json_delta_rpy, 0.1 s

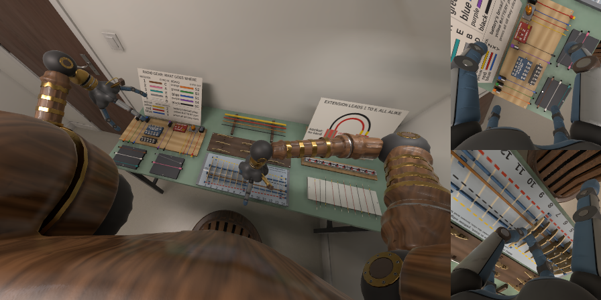R 393 -36 875, 0 1 -100, -1 100 1, 0, tips 0 -9 179, 134 0 167, 0 10 180, -132 0 168. L 520 633 1063, 21 -27 -94, -37 -91 18, 195, tips 0 110 179, 110 0 179, 0 -110 179, -110 0 179. Base. Camera 100 20 1634, 48 13 -87, 25 -97 0

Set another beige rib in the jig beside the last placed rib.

{"right": {"position": {"x": 0.4, "y": -0.7, "z": -3.7}, "rotation": {"roll": 0.2, "pitch": -0.4, "yaw": 0.2}}}
